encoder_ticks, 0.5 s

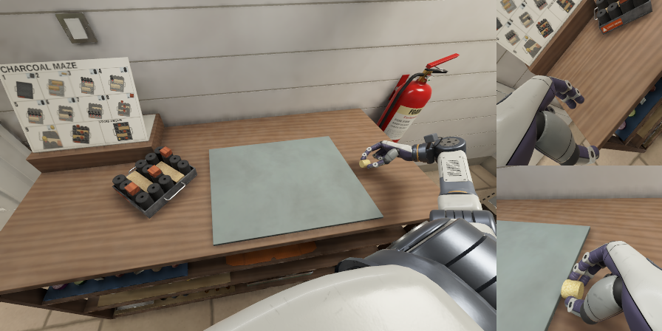R joints -3 54 42 47 95 -84 -29, 381 -670 57, 19 68 -71, 96 -27 0, 21, tips 15 27 124, 24 63 125, 6 64 126, -10 40 61, -21 40 55. L joints 59 90 -62 84 118 -61 -51, 478 547 186, 0 0 -100, -81 59 0, 65, tips 15 -6 124, 24 -87 126, 7 -87 126, -10 -40 66, -21 -39 59. Torso joints 666. Base. Head -26 48. Camera 121 -35 605, 60 -29 -74, -44 -90 0
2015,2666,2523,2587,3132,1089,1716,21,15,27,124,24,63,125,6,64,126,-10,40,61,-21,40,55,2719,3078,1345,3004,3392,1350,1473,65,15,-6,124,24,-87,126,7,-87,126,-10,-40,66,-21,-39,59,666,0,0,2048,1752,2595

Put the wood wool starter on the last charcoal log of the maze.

1911,2666,2564,2910,3130,1097,1928,6,17,48,118,23,53,122,5,53,121,-10,40,58,-21,41,52,2718,3078,1345,3004,3392,1351,1473,66,15,-6,124,24,-88,126,6,-88,125,-10,-40,66,-22,-39,59,666,0,0,2048,1752,2595
